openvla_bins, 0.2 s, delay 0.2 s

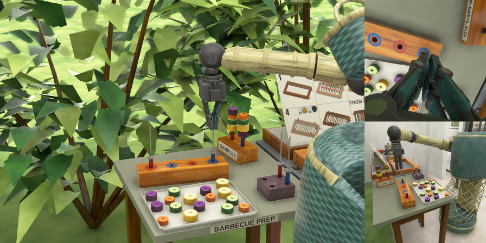R 100 5 1987, 2 94 35, 98 -8 18, 3. Camera 891, -1 -94 -35

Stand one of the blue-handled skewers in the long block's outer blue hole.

128 128 128 128 128 128 36
